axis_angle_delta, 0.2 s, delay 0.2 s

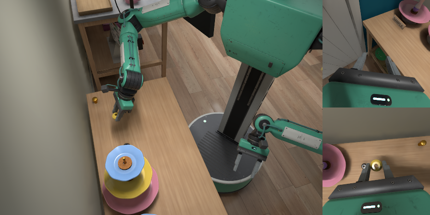R 574 -374 172, 36 -22 -91, -49 -87 2, 37. L 436 194 120, 70 17 -70, 23 -97 -1, 59. Base. Camera 956 170 1051, -48 -37 -79, -62 79 1

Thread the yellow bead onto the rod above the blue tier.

right position: 3.1 6.3 6.8; rotation: -0.01 0.02 1.00 6.1; gripper: 2.7
left position: 0.0 0.0 0.0
base: 0.0 0.0 0.0
